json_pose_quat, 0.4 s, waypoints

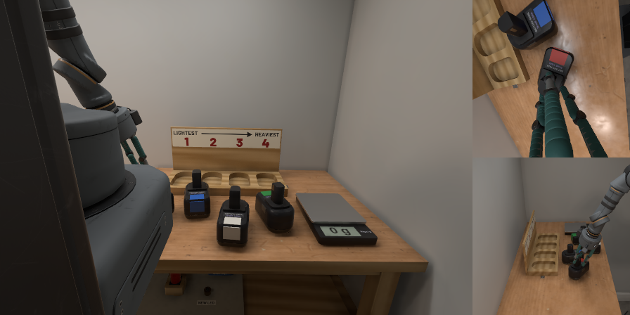R 444 79 115, 28 -21 -94, -89 -42 -17, 42. Base. Camera -136 -176 363, 95 -2 -30, -2 -100 2
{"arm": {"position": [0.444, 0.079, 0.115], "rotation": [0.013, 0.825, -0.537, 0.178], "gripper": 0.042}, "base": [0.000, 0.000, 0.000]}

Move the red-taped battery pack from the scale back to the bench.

{"arm": {"position": [0.444, 0.078, 0.106], "rotation": [0.012, 0.823, -0.537, 0.182], "gripper": 0.063}}
